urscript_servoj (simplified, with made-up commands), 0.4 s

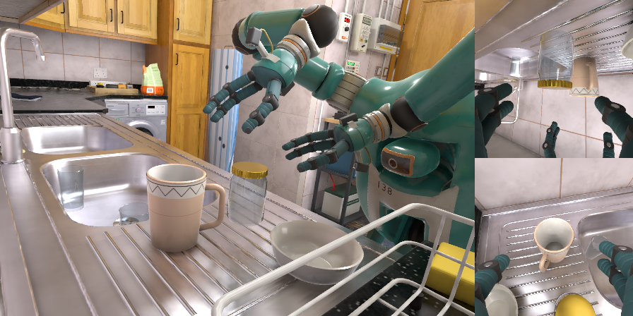R joints 130 66 -83 118 -112 87 0, 571 -147 347, 69 -13 -71, -16 -99 2, 108, tips 0 -63 145, 12 62 147, -12 62 146. L joints 144 34 -107 137 -153 71 -145, 418 -114 268, 72 -54 -45, 60 80 0, 100, tips 0 59 146, 12 -58 147, -12 -58 147. Torso joints 411. Camera 895 253 417, -63 -73 -26, -77 64 9
right: servoj([2.2642, 1.1601, -1.4504, 2.0566, -1.9490, 1.5138, 0.0014])
right: rq_move(37)
right: set_thumb([0.000, -0.063, 0.145])
right: set_index([0.012, 0.062, 0.147])
right: set_middle([-0.012, 0.062, 0.146])
left: servoj([2.5061, 0.5911, -1.8637, 2.3902, -2.6708, 1.2428, -2.5271])
left: rq_move(54)
left: set_thumb([0.000, 0.059, 0.146])
left: set_index([0.012, -0.058, 0.147])
left: set_middle([-0.012, -0.058, 0.147])
set_torso([0.411])

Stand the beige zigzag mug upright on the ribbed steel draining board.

halt
